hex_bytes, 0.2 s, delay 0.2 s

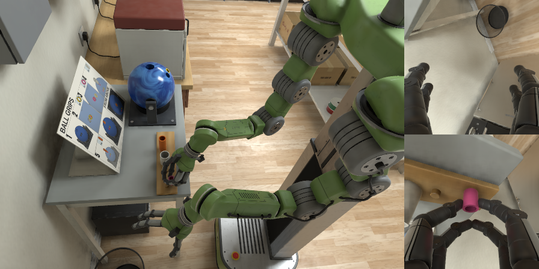R -51 883 506, -49 83 -26, 47 0 -88, 18, tips 18 -18 146, 18 16 146, -18 6 142, -18 -6 142. L -69 843 281, -57 82 -8, 78 49 -39, 126, tips 18 74 147, 18 -74 147, -18 -74 147, -18 74 147. Camera 933, 7 77 64, 100 -9 0

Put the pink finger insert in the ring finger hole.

7BF7D87028067F1820F8A800800800800800800800800800800800800800800800800800800000800800800800800800800800800800800800
